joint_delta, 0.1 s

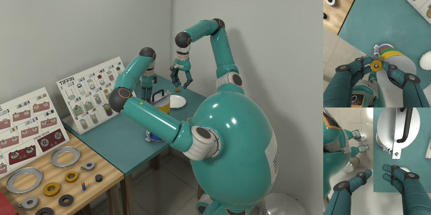R joints 150 80 -86 130 136 -92 96, 279 -162 1144, 0 -1 -100, 96 -26 0, 23, tips 0 -21 145, 12 20 147, -12 20 147. L joints 130 42 -71 98 -65 97 12, 391 -16 1109, 1 0 -100, 24 -97 0, 22, tips 0 20 146, 12 -19 147, -12 -19 147. Torso joints 438. Base. Camera -191 1120 1945, 34 -75 -57, -91 -41 0

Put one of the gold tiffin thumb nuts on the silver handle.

Rt500500500i500500500m500500500 L498500500501500498500506t500503500i500496500m500497500 B500500500
